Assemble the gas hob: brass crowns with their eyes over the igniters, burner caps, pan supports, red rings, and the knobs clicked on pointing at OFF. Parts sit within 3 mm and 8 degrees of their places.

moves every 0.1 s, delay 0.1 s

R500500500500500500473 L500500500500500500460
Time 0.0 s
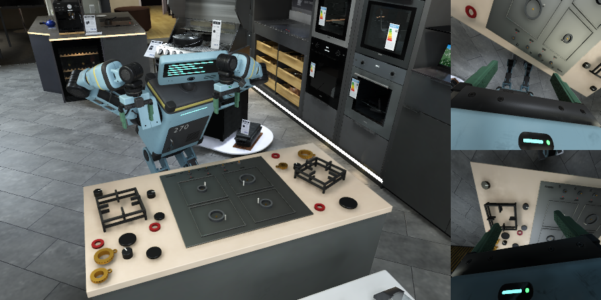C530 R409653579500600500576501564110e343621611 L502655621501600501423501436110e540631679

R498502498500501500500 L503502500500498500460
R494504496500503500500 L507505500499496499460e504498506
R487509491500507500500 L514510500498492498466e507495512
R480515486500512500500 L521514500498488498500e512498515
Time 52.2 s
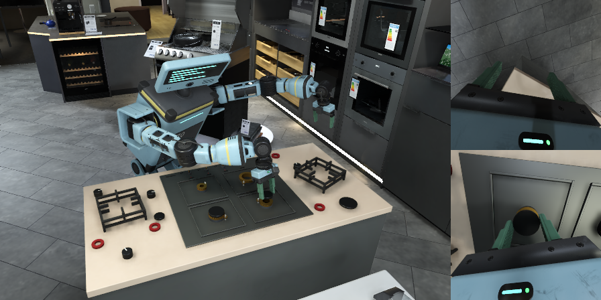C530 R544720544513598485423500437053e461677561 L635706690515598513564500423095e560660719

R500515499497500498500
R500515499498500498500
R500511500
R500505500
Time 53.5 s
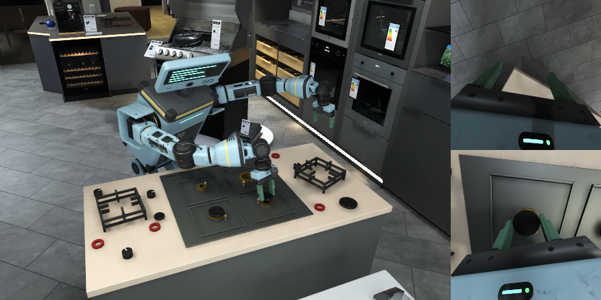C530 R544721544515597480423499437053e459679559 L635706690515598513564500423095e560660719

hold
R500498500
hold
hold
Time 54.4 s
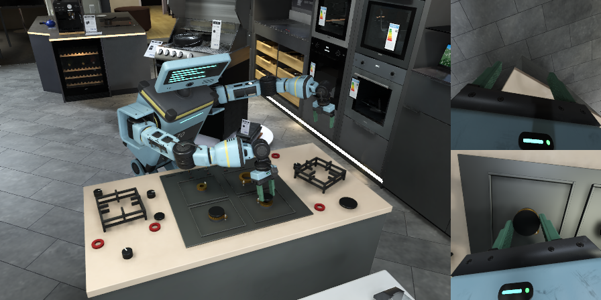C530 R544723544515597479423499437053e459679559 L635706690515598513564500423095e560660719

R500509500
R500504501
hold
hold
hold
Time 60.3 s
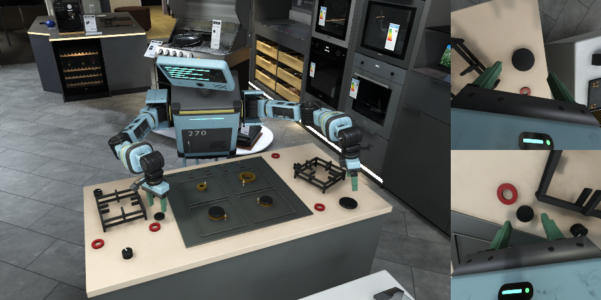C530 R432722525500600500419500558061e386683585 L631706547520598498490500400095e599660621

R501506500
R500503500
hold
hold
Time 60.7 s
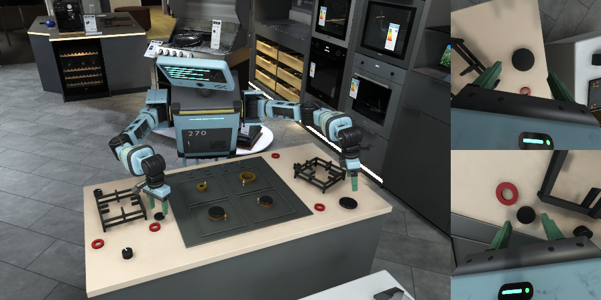C530 R432725525500600500419500558061e387685585 L631706547520598498490500400095e599660621

hold
R500506500
R500513501
R499516501
R500514500
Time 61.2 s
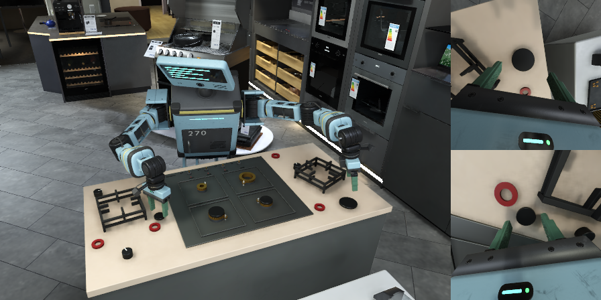C530 R432727525500600500419500558061e386686585 L631706547520598498490500400095e599660621

R500510500
R500505500
hold
hold
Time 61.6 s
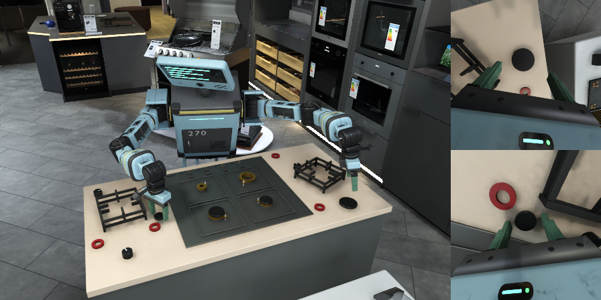C530 R432732525500600500419500558061e386688585 L631706547520598498490500400095e599660621

R500500500500500501471
hold
hold
hold
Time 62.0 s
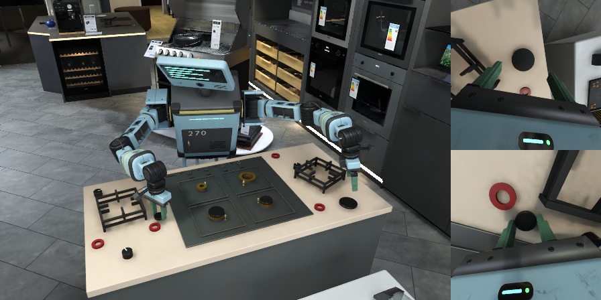C530 R432732525499600500419499558043e386688585 L631706547520598498490500400095e599660621

hold
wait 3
R501493500 L501506500
R502486503500499500500 L501515500
R510480511500496499500 L503527501
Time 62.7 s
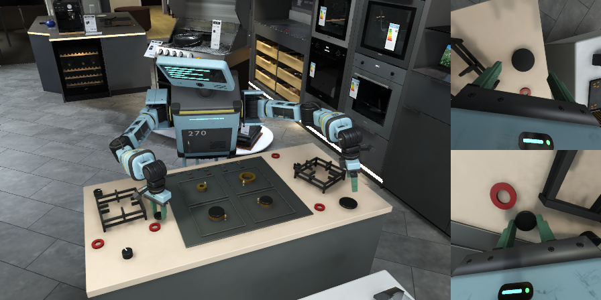C530 R432730525500600500419499558042e386688585 L631708547520598498490500400095e599661621

R519478521500493500500 L504536502
R528481531500490500500e496487500 L504535502
R534486538500488500500e496483500 L502529501
R535491541501487500500e502486498 L501518500
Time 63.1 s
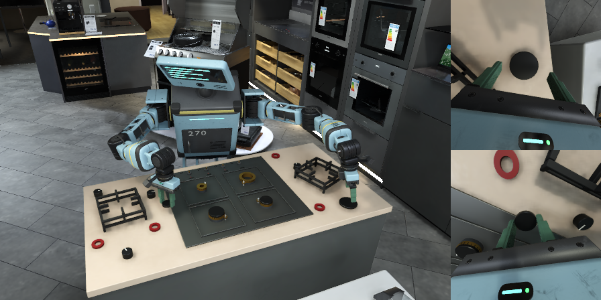C530 R442722536500600499412500548042e385684585 L633722548520598498490500400095e601666623

R536492541501487500500e508492497 L501508500
R537492541501487499500e511490496 L500503500
R536493541501487499500e512487496
R536494541501487500500e517490495
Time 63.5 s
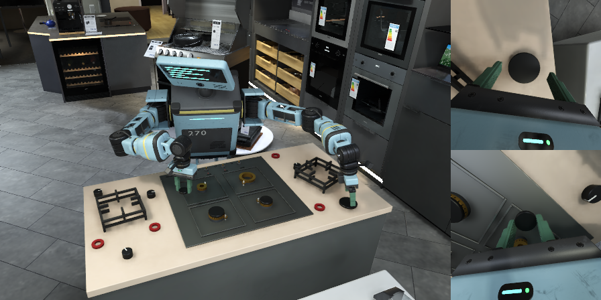C530 R457718553500600500405500530042e387679584 L633725548520598498490500400095e601669623

R534495538501488500500
R528498532500490500500
R522501525500492500500
R513506515
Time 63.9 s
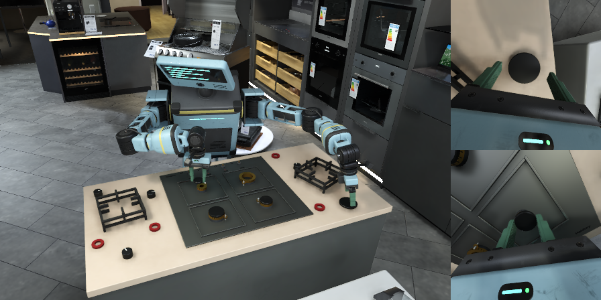C530 R470717569499600499401500513042e396676582 L633725548520598498490500400095e601669623

R506509507501498500500
R501507502
R500503500
R500501499
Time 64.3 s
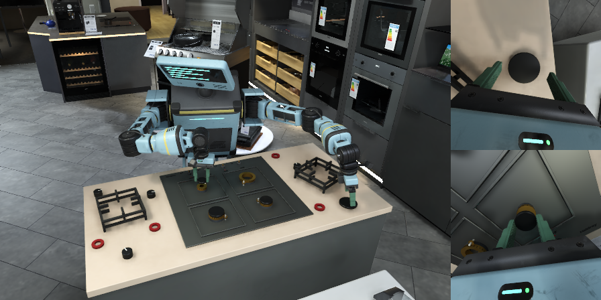C530 R473720572499600500401499510042e398678581 L633725548520598498490500400095e601669623

hold
hold
hold
R500505500
R500510501
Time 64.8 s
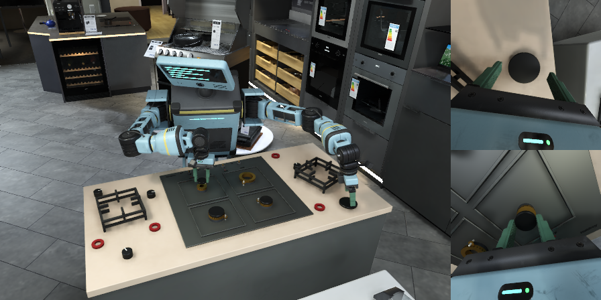C530 R473720571499600500401499510042e398678581 L633725548520598498490500400095e601669623

R499513501
R499513501
R499510500
R500505500
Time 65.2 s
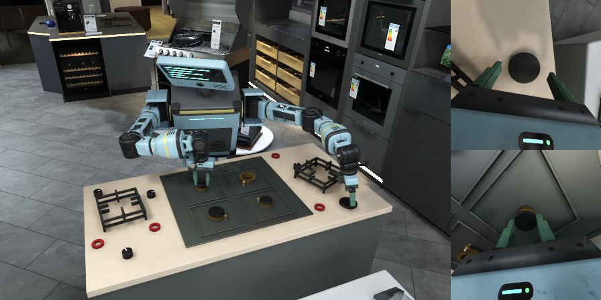C530 R473725572499600500401499510042e398681582 L633725548520598498490500400095e601669623

hold
hold
hold
L501507501
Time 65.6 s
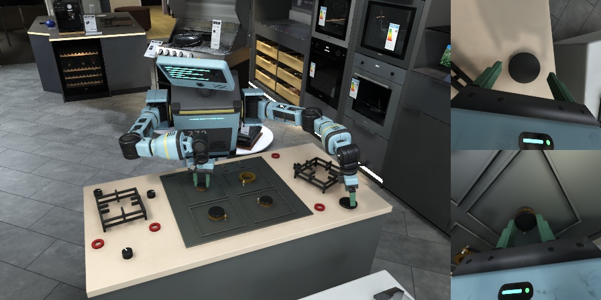C530 R473726572499600500401499510042e398681582 L633725548520598498490500400095e601669623

L501513501
L501516501500499500500
L500515501
L500510500
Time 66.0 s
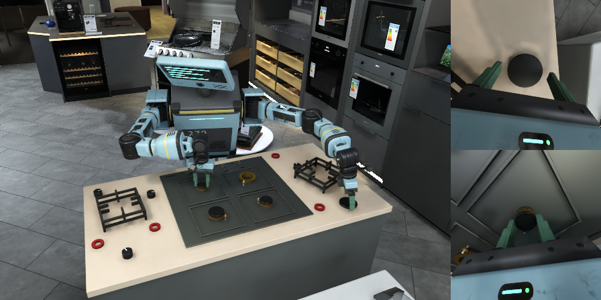C530 R473726572499600500401499510042e398681582 L633731548520598498491500400095e601671623

L500505500
hold
hold
R500501500500500500518 L500500500500500500469
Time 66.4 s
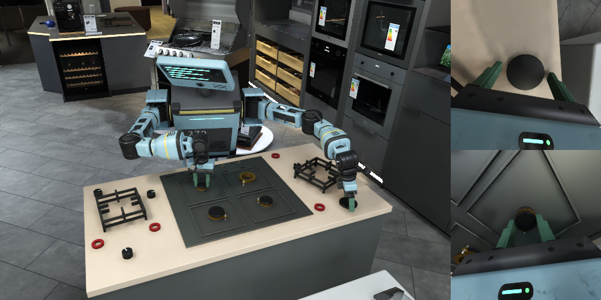C530 R473726572499600500401499510042e398681582 L633733548520598498491500400095e601672623

hold
hold
hold
hold
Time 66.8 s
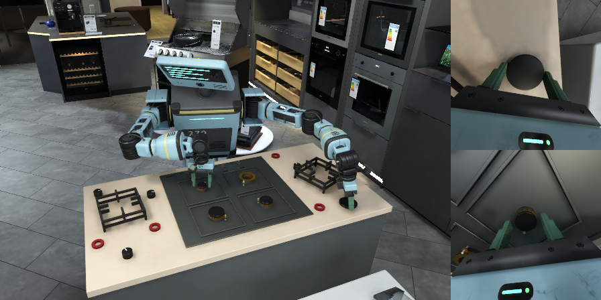C530 R473727572499600500401499510060e398682582 L633733548520598498491500400075e601672623

hold
R499494499500500500497 L500493500
R496487498500499500500 L500485500
R485483492500497499500 L497471501500499500500
R472484486500496500500 L491463504500497500500
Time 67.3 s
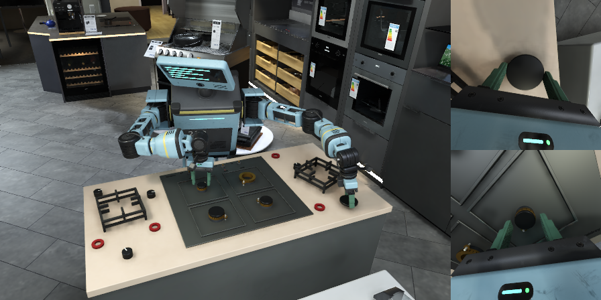C530 R472723571500600500400500509057e397680582 L633729548520598499491500400075e601671623

R461487481500494500500 L475467510500492500500
R455490478500493500500 L461478516500487500500
R452492477500492500500 L453488520500483500500
R451493477500492500500 L449493522500482501500e509493516
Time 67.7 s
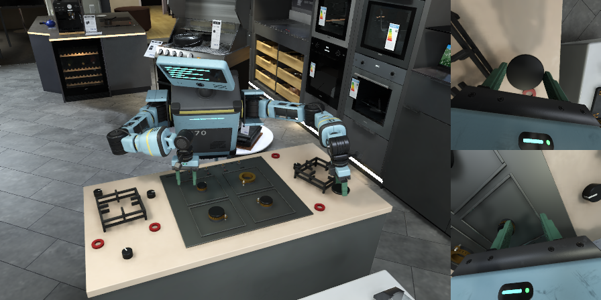C530 R454718562500600500400500500057e385678585 L621717553520598501505500400075e605665628

R452494477500492500500 L448496522500482501500e506494512
R452494476500492500500 L448497522500482501500e503495506
R452495476500493501500 L448499523501481501500e501497503
R453494477499493500500 L448498522501481501500e499496500
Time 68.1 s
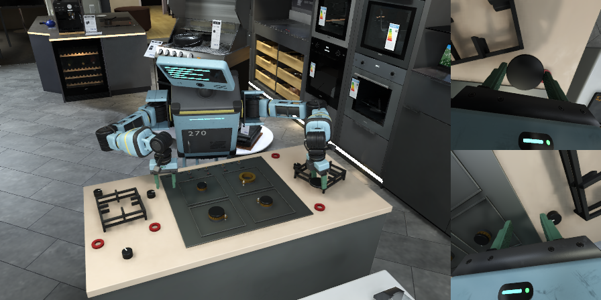C530 R433715552500600500401500488057e371677591 L599715563519598506532499405075e608662633

R453496477500492500500 L448499522501482501500e497497496
R452496476500492500500 L447498522500482500500e495496493
R452497477500492501500 L447500522500482500500e494495492
R451497477499492501500 L447500522501481501500
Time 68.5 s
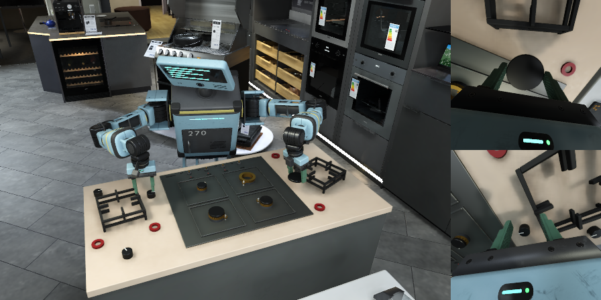C530 R413713542501600500403501477057e363675596 L577715572517598511556499417075e607661632

R452497477499492500500 L447501522501481501500
R453498477500492500500 L448501522500482501500
R453498477500492501500 L447502523500482501500
R456498479500493501500 L448502522501482501500e485494483
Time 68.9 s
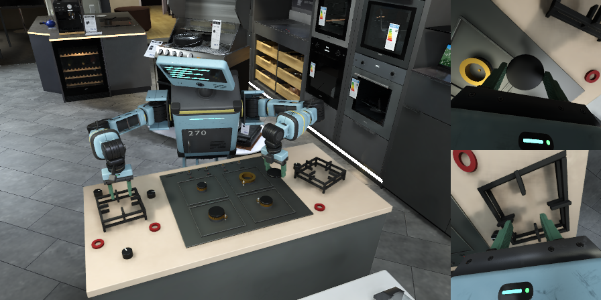C530 R394712533501600500406501466057e359674599 L557715580514598514574499433075e603659627

R465499482499494500500 L448502522501482501500e481491481
R475500487499496500500 L451502521501483501500e481491482
R486499493500497501500 L459504517500486501500
R494499496 L469506513500489501500
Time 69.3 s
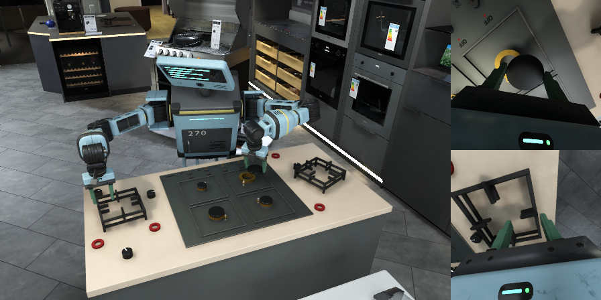C530 R378712525501600500409501458057e360673598 L533716591509598518590500457075e596656620

L482509508500493500500
L492509503
L497507501
L499503500500500501500
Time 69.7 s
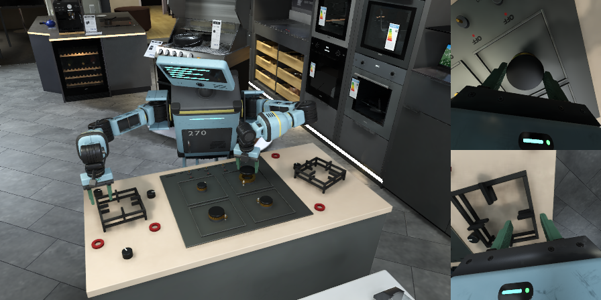C530 R377712524500600500410500457057e361673598 L526720593508598518594499465075e591656615

hold
hold
L501505499
L502510499
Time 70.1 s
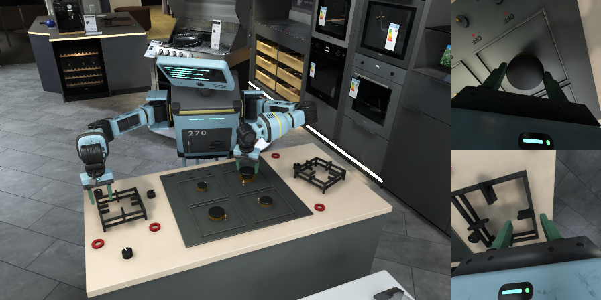C530 R377712525500600500410500457057e361672598 L526721593507598518594500465075e592657615

L501513500
L500513500
L500509500
L500505500
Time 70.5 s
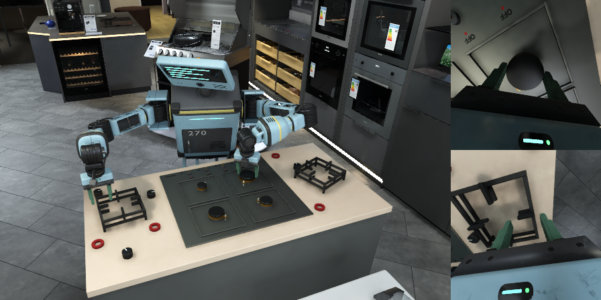C530 R377712524500600500410500457057e361673598 L527726593507598518594500465075e592660615

hold
hold
R500504501
R500508501
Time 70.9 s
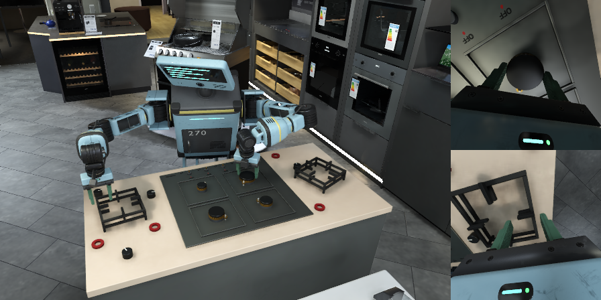C530 R377712525500600500410500457057e361672598 L527727593507598518594500465075e591660614

R499513501
R500516500
R500513500
R500508500
